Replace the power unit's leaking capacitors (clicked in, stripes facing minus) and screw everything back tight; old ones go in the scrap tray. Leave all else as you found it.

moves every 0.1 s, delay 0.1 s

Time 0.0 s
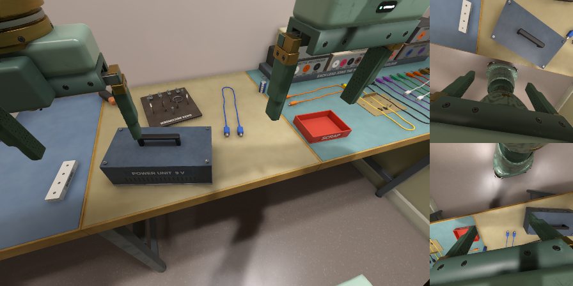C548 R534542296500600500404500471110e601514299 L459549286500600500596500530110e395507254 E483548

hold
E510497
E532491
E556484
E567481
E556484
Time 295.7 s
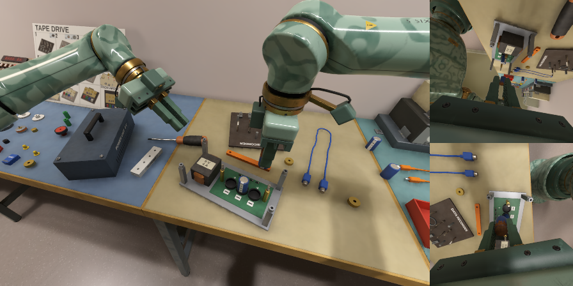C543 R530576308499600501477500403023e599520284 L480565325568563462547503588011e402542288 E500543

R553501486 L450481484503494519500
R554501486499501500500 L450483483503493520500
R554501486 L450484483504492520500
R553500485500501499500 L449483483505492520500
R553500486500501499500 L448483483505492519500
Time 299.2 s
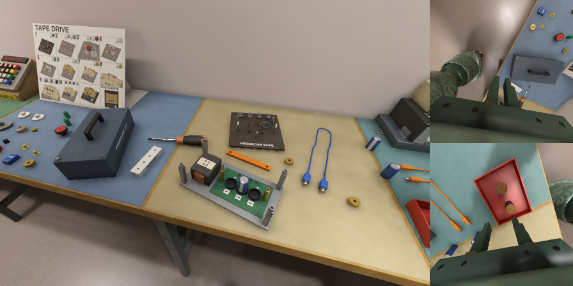C543 R621589296500600500446500416045e639544224 L410539303500600500500500600011e374513249 E500543

R496498549500537501500
R496500547500536501500
R497504540500531500500
R497507531501524500500e489492529
R499509517501513500500
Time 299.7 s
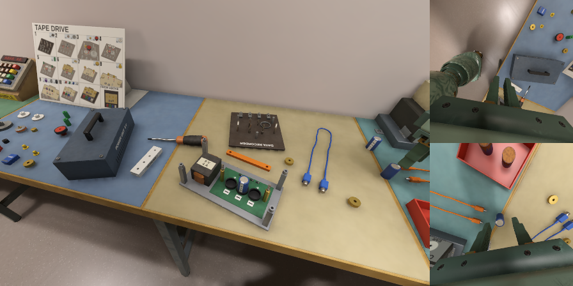C543 R619589319500600499408499462045e634533247 L410539303500600500500500600011e374513249 E500543

R500508506
R501506500
hold
hold
R500500499
hold
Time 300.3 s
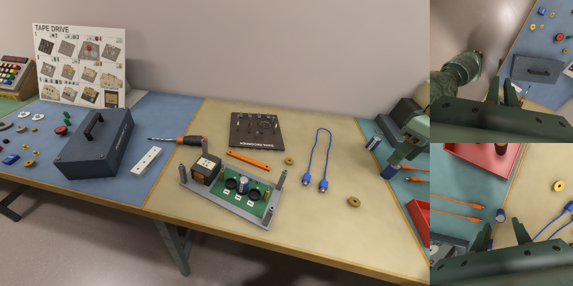C543 R619592322500600500405500469045e632533251 L410539304500600500500500600011e374513249 E500543

hold
R500499499
R500499498
hold
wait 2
R501506499
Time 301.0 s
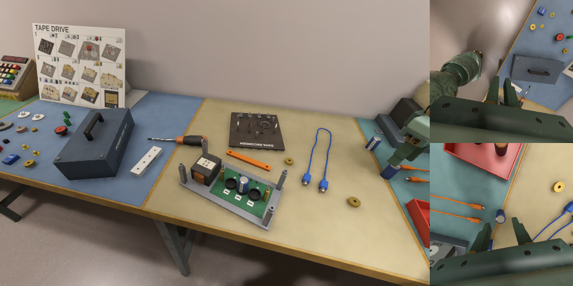C543 R619592322500600500405500468045e633533250 L410539304500600500500500600011e374513249 E500543

R502512498500501500491
R502520499
R501523499500500500500
R500520500
R500513500
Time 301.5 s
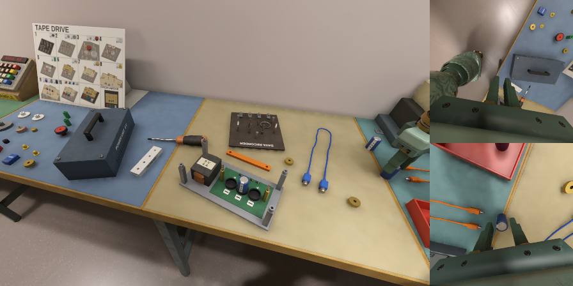C543 R619601321500600500405500469036e633536250 L410539304500600500500500600011e374513249 E500543

R500506500
hold
hold
R500499499500500500464
hold
hold
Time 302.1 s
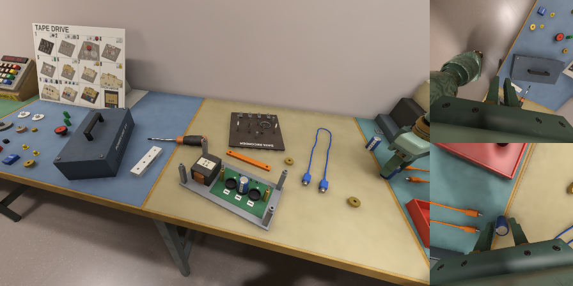C543 R619604321500600500405500469031e633537251 L410539304500600500500500600011e374513249 E500543

hold
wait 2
R500492499
R500483499
R499469499
R498457499500499500500
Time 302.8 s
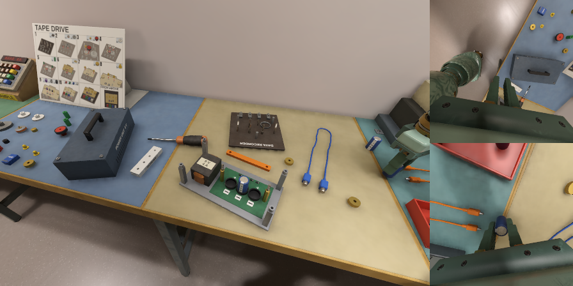C543 R619602321500600500405499469023e633536250 L410539304500600500500500600011e374513249 E500543

R493450499500492500500
R486452498500484500500
R475465497500472499500e495483503
R466481497500463499500e494485506
R462493497500458500500e494490508
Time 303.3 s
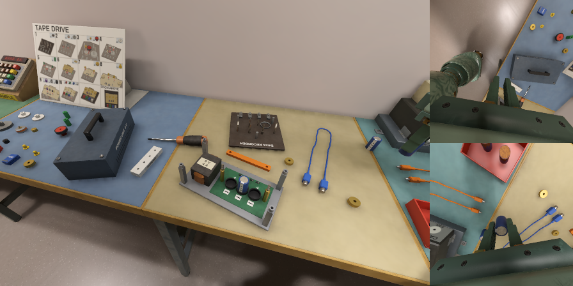C543 R613579321500600500414500448023e632529250 L410539304500600500500500600011e374513249 E500543

R462498497500457500500e494493509
R462499496500457500500e493492510
R461499496500457500500
R462499496501457500500
R462500496501458501500
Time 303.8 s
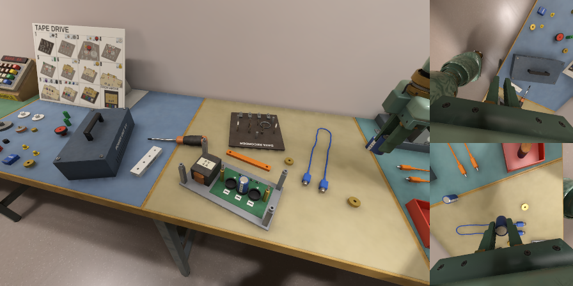C543 R593577319500600500475500403023e628524256 L410539304500600500500500600011e374513249 E500543

R462499497500458501500
R462499497500458500500
R462499496501457500500
R462500496501457500500e484489516
R462499496500457500500
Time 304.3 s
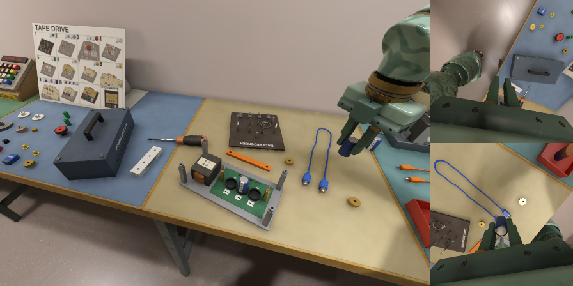C543 R573577317500600500550500413023e622520263 L410539303500600500500500600011e374513249 E500543

R462499496500458500500
R462500496500458501500
R462499497501458501500
R462499497500457500500
R462499497500457500500
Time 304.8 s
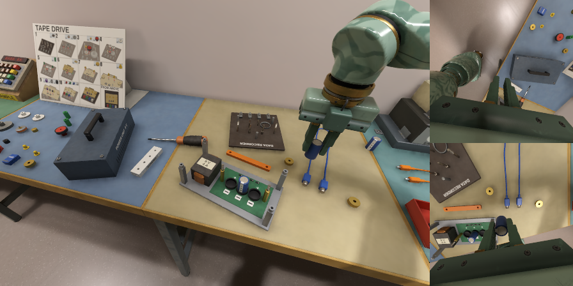C543 R553577316500600500596500473023e612516273 L410539304500600500500500600011e374514249 E500543

R462499496500458501500
R462499496501458501500
R462499496501457500500
R462500496500457500500
R462499497500457501500
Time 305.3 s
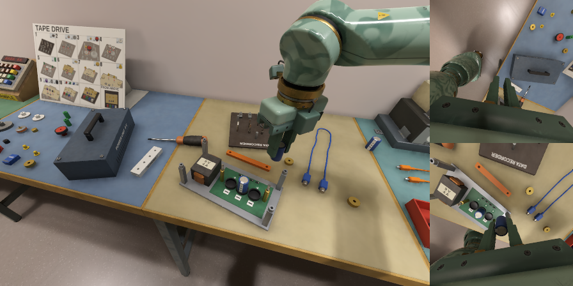C543 R533577314500600500587500549023e598513282 L410539304500600500500500600011e374514249 E500543

R462499497500457501500e469494511
R463500496501458500500
R466501497501462500500
R478505498500475501500
R491508499500489501500
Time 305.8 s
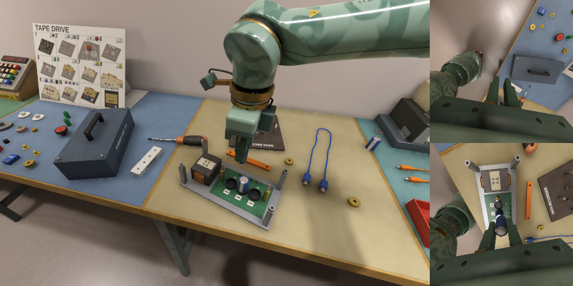C543 R514577313500600500530500595023e581511288 L410539304500600500500500600011e374514249 E500543

R498506499
R500502499500499500500
hold
hold
R501504500
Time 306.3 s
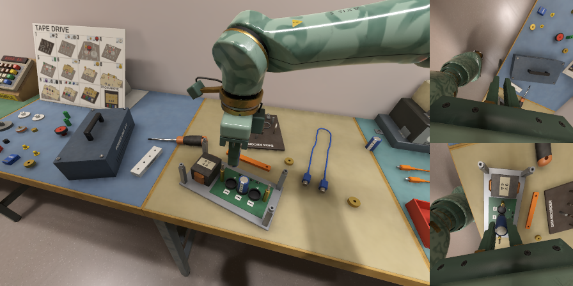C543 R511579312500600500520500598023e579512289 L410539304500600500500500600011e374514249 E500543

R501511500
R501522500
R501530501
R500532501
R500529500501499500500
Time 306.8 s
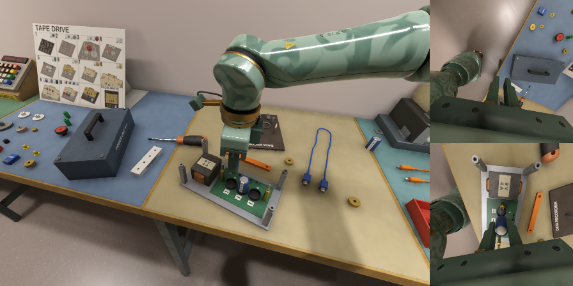C543 R512588313500600500520500598023e579517291 L410539304500600500500500600011e374514249 E500543

R500521499
R500514500
R500509500
R500506500
R501503499
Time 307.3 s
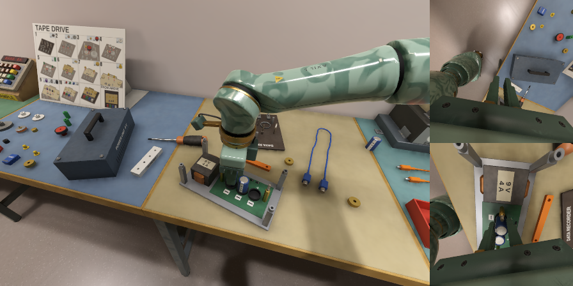C543 R511598313500600500519500598023e579522293 L410539304500600500500500600011e374514249 E500543

hold
R501501500
hold
R501502500
R501504500
R501507500
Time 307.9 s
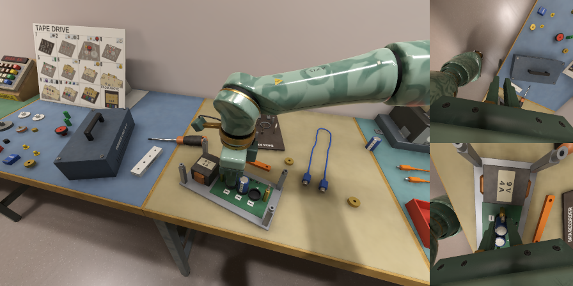C543 R511599313499600500519500598023e579523294 L410539304500600500500500600011e374514249 E500543

R501509500
R501508500
R501509500
hold
hold
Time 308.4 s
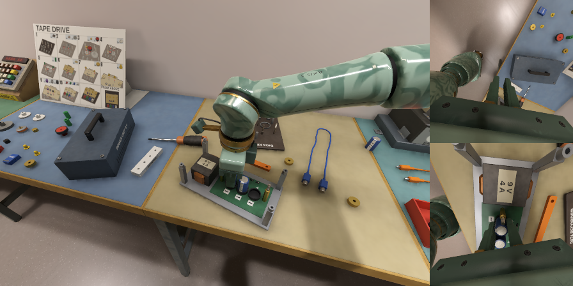C543 R511601313500600500519500598023e578524294 L410539304500600500500500600011e374514250 E500543

hold
R501502500
R501498500
R501497500
hold
hold
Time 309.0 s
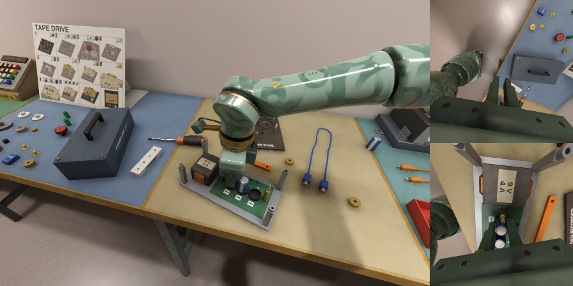C543 R511600312500600500519500598023e579524294 L410539303500600500500500600011e374514249 E500543

hold
R501498500500500500513
R501500500
hold
hold
hold
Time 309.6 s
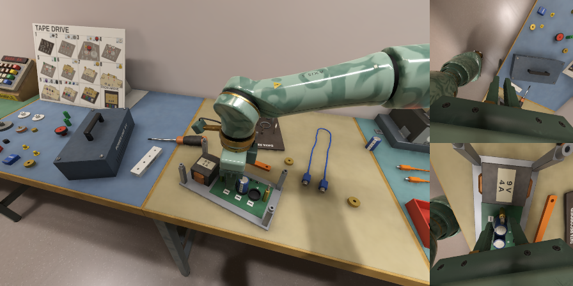C543 R511601313500600500519500598036e578524294 L410539304500600500500500600011e374514249 E500543

hold
hold
R500492499
R500483499
R502469500
R506459501500501500509
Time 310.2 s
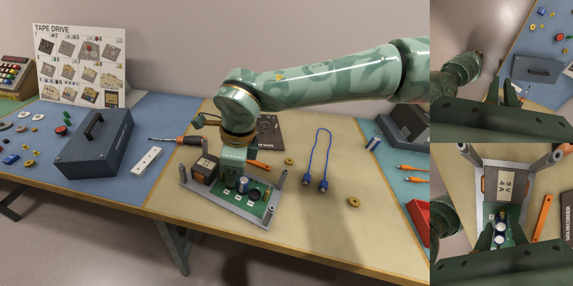C543 R512596313500600500519500598036e579522293 L410539304500600500500500600011e374514249 E500543

R519460505500503500500
R534468510499505500500
R546482514499507500500
R552494516500508500500
R554500517500508500500
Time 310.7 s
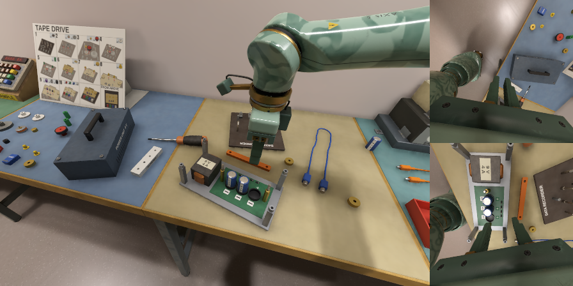C543 R527581318499600500527500596045e589513287 L410539304500600500500500600011e374514249 E500543

R553500516500507500500
R553499516500507499500
R554499517500508499500
R554500517500508500500
R554500517500508500500
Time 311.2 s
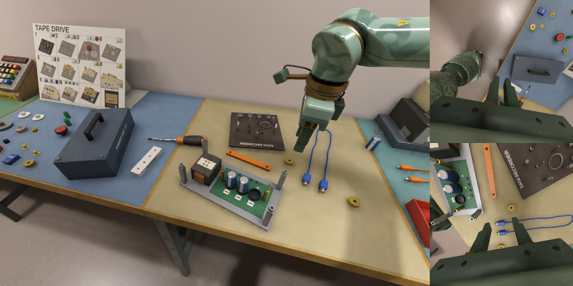C543 R555581327499600500540501592045e606516278 L410539304500600500500500600011e374514249 E500543

R553500517500508499500
R553499517501508499500
R553499517501507499500e510502491
R553499517500507500500e507500492
R553499518500508500500e504503497
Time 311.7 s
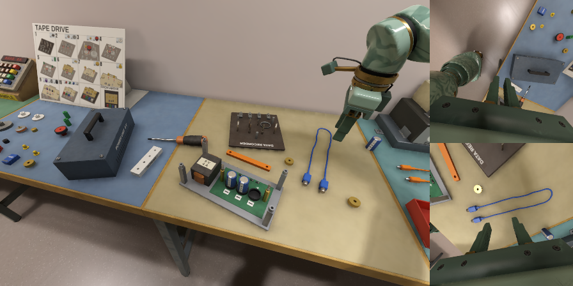C543 R583580336499600500552501585045e615518271 L410539303500600500500500600011e374513249 E500543

R553499518501508499500
R553500517501507499500
R553500517500507500500
R553501517500508500500
R549505517501508499500
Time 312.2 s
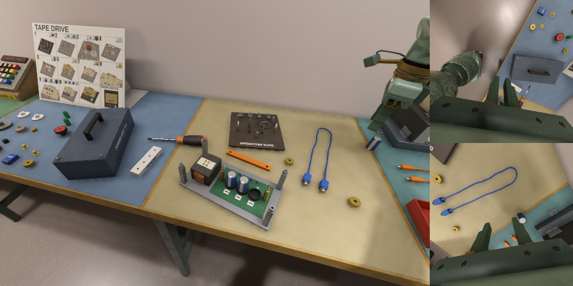C543 R611580344499600499564501577045e616521271 L410539303500600500500500600011e374513249 E500543

R536518513501505499500
R521529508501503499500
R509527504
R502517501
R499508500
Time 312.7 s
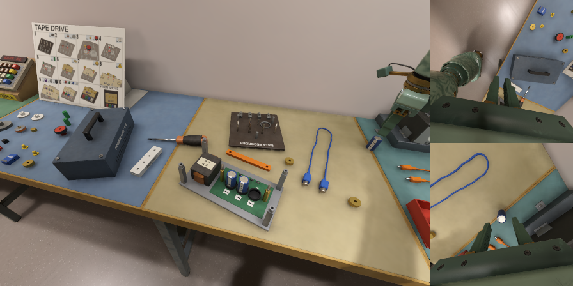C543 R625591349499600500569500572045e612529277 L410539303500600500500500600011e374513249 E500543

hold
hold
hold
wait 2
R501505499500500500491
R502511498
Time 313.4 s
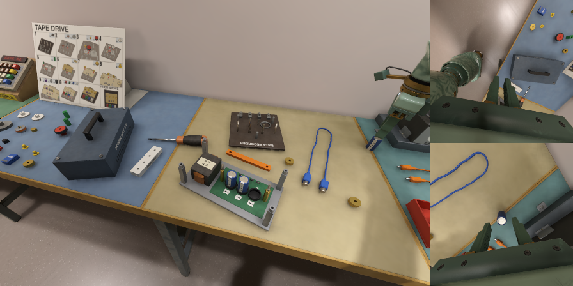C543 R625592349500600500569500572045e613530277 L410539303500600500500500600011e374513249 E500543

R502519498
R501522499500500500500
R500520500
R500513500
hold
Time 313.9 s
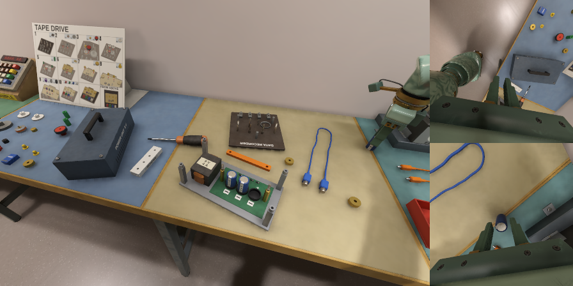C543 R625601348500600500569500572036e613534278 L410539303500600500500500600011e374513249 E500543

R500501499
hold
R500500499500500500464
hold
hold
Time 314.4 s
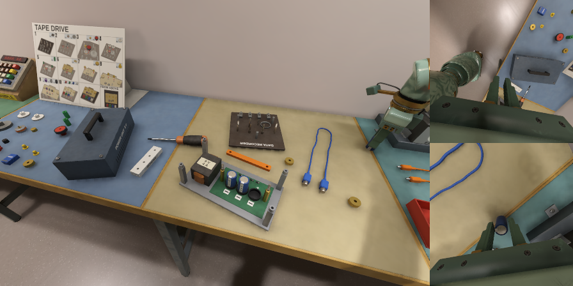C543 R625603348500600500569500573023e613535278 L410539303500600500500500600011e374513249 E500543

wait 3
R500492500
R500482500
R500467499
R499456498
R492450495500499500500
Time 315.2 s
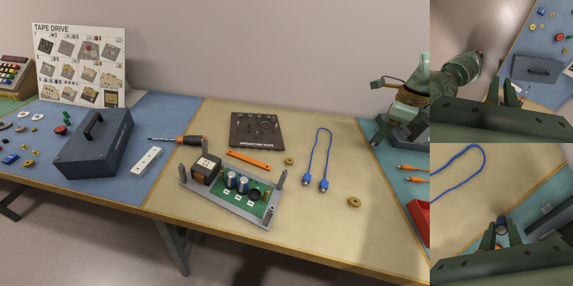C543 R625596348500600500569500572023e613532277 L410539303500600500500500600011e374513249 E500543

R483452491499498500500
R469466485499496500500
R456483480499495500500
R449494477500494500500
R447498476500494501500
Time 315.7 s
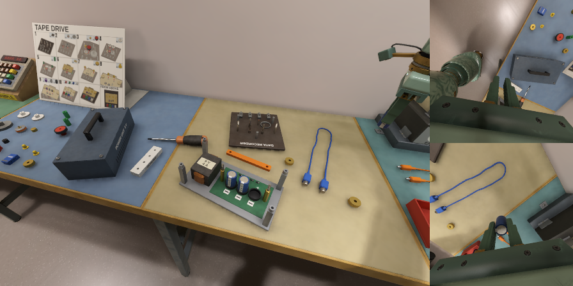C543 R613577343500600500565500576023e616520271 L410539303500600500500500600011e374513249 E500543

R447500475499494501500
R447501475499494501500
R447500476499494501500
R447500476499494501500
R446500476499494500500
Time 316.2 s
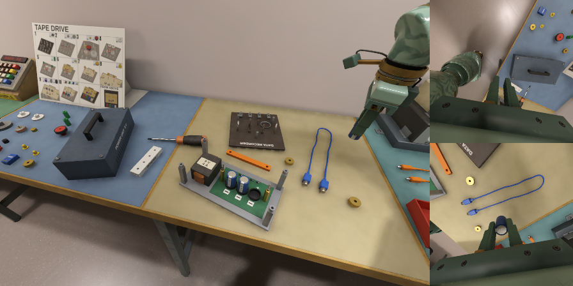C543 R586576331500600500557500582023e619517266 L410539303500600500500500600011e374513249 E500543

R446500476500494500500
R446500476500494501500
R447501476499494501500
R447501476499494501500
R446500477500494501500
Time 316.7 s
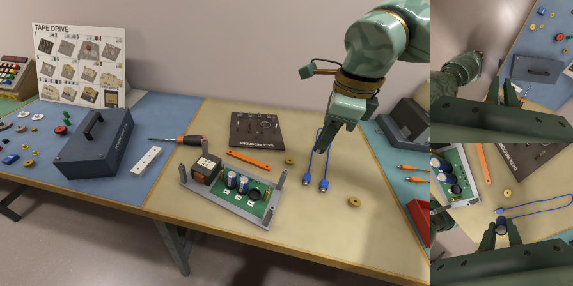C543 R559576319500600500548500588023e613515271 L410539303500600500500500600011e374513249 E500543

R446500476500494501500
R447500476500494500500
R451501478499494500500
R457502481499495501500
R473505488
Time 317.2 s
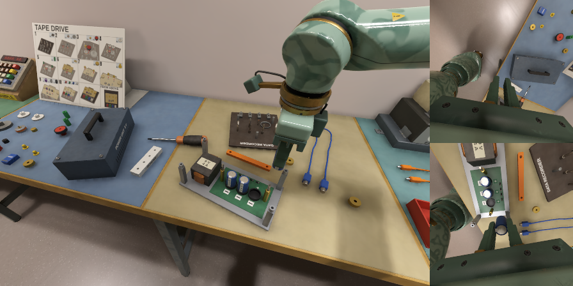C543 R535576308501600501539499592023e599512281 L410539303500600500500500600011e374513249 E500543

R488509494500498501500
R497507498500499501500
hold
hold
R500505500
